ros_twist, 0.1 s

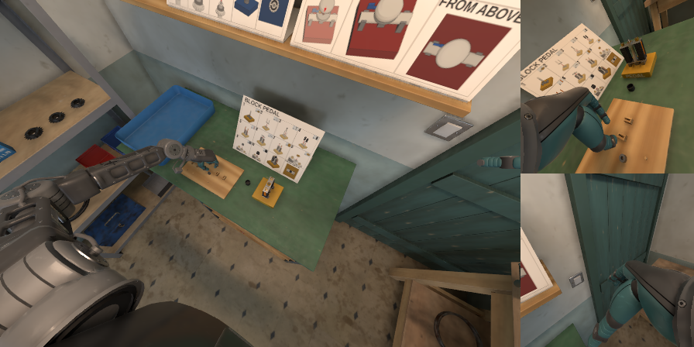R 539 -258 612, 49 29 -82, 50 -87 0, 96, tips 15 -12 123, 21 106 124, 4 106 125, -13 107 122. L 434 437 105, 0 0 -100, -78 63 -1, 13, tips 15 -26 124, 15 -66 125, 7 -44 73, -10 -41 65. Base. Head 31 64. Camera 213 32 847, 38 22 -90, 51 -86 0

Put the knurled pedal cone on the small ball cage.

right_twist: {linear: {x: 0.000, y: 0.000, z: 0.000}, angular: {x: 0.00, y: 0.00, z: 0.00}}
right_gripper: {position: 0.096}
right_thumb: {thumb_x: 0.000, thumb_y: 0.000, thumb_z: 0.000}
right_index: {index_x: 0.000, index_y: 0.000, index_z: 0.000}
right_middle: {middle_x: 0.000, middle_y: 0.000, middle_z: 0.000}
right_ring: {ring_x: 0.000, ring_y: 0.000, ring_z: 0.000}
left_twist: {linear: {x: -0.022, y: 0.109, z: -0.118}, angular: {x: 0.00, y: -0.04, z: 0.40}}
left_gripper: {position: 0.015}
left_thumb: {thumb_x: 0.000, thumb_y: 0.000, thumb_z: 0.000}
left_index: {index_x: 0.000, index_y: 0.000, index_z: 0.000}
left_middle: {middle_x: 0.000, middle_y: 0.000, middle_z: 0.000}
left_ring: {ring_x: 0.000, ring_y: 0.000, ring_z: 0.000}
cmd_vel: {linear: {x: 0.000, y: 0.000}, angular: {z: 0.00}}
head: {pan: 0.00, tilt: 0.00}
